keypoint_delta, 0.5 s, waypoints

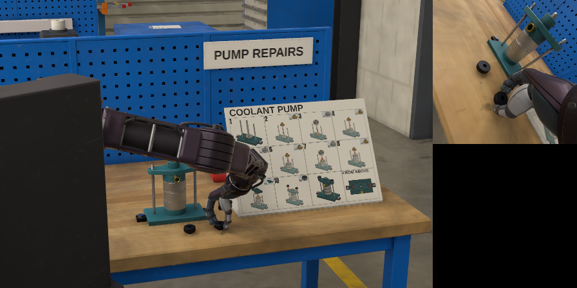R 6 693 1562, 0 100 0, -68 0 74, 32, tips 13 17 104, 20 62 105, 5 63 105, -8 34 55, -18 33 50. Base. Camera 712, 0 30 96, 100 0 0

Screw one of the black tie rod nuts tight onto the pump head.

R500503500486500516516501483t501513497i500493499m500492498r500500499l501500500 B500500500
